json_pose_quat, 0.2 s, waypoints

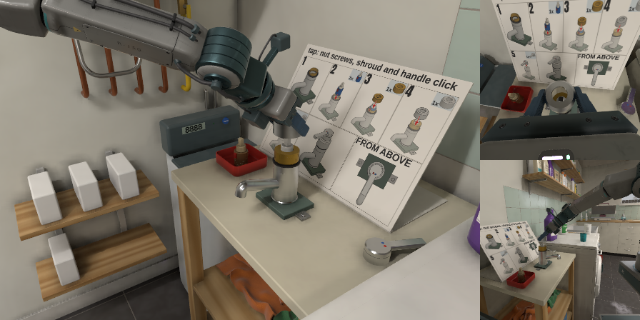R 670 -82 960, 73 -9 -68, -14 -99 -2, 56. Base. Camera 97 -405 1235, 70 54 -47, 61 -80 -1
{"arm": {"position": [0.670, -0.082, 0.960], "rotation": [0.020, 0.913, -0.067, 0.402], "gripper": 0.056}, "base": [0.000, 0.000, 0.000]}

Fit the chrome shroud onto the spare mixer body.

{"arm": {"position": [0.671, -0.082, 0.935], "rotation": [0.019, 0.912, -0.067, 0.403], "gripper": 0.046}}
